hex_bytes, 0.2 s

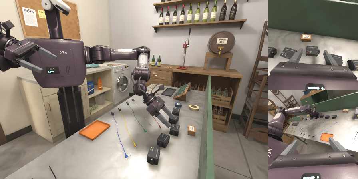R -382 72 565, 83 53 19, -1 35 -94, 110. L 175 336 534, 69 64 -33, -43 0 -90, 74. Camera 400, 0 32 95, 100 -1 0

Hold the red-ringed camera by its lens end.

8008008008008008000007B48048C680080080053C
